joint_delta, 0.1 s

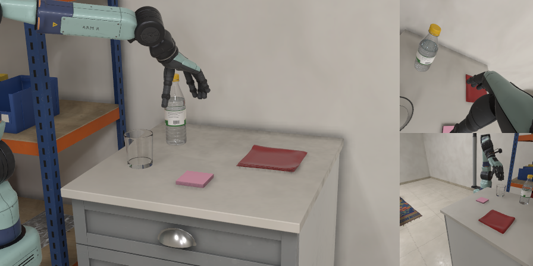R joints 90 9 36 92 20 50 -41, 360 -386 1093, 2 1 -100, 92 -38 2, 96, tips 15 -12 123, 21 106 124, 4 106 125, -13 107 122, -28 104 102. Camera -1036 -1004 1489, 88 36 -31, 37 -93 -2

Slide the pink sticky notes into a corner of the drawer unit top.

R486488470562463410605500
